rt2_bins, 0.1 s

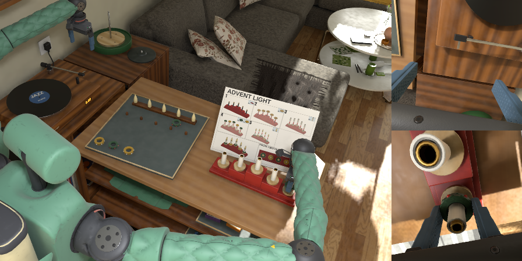R 757 -599 76, 0 0 -100, 100 3 0, 42. L 859 544 290, 0 0 -100, 0 100 0, 110. Camera -398 -708 1361, 66 32 -69, 49 -87 6

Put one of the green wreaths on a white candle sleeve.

0 128 128 124 128 128 128 175 128 128 128 128 128 128 0
